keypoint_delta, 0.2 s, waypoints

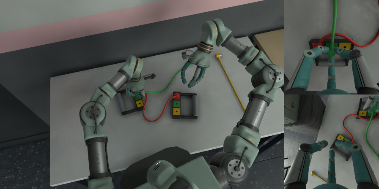R 154 823 526, -36 75 -55, 3 60 80, 25, tips 0 -21 147, 18 10 147, -18 10 146. L -92 982 576, -2 100 1, 73 2 -68, 15, tips 0 15 146, 14 -8 146, -14 -8 147. Base. Camera 1044, -6 86 50, 100 7 0

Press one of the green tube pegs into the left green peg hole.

R500500500500497497500503504t500500500i500500500m500500500 L500508500504501497497501503t500477486i471517477m532518475 B500500500
